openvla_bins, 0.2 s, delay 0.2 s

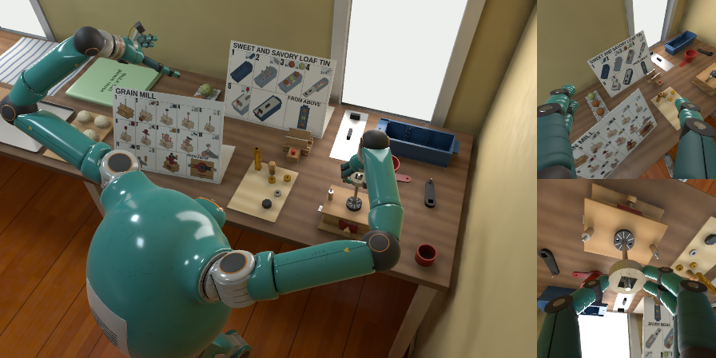R 274 -5 1432, 1 37 93, -100 -3 2, 43, tips 0 -30 145, 12 29 146, -12 30 146. L -305 -352 1372, 62 -3 78, 54 74 -40, 126, tips 0 75 145, 12 -74 147, -12 -74 147. Base. Camera 1338, -4 -63 -77

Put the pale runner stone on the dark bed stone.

128 141 144 135 129 127 57 128 128 128 128 128 128 128 128 128 128 128 128 128 128 128 255 128 128 128 128 128 128 128 128 128 128 128 128
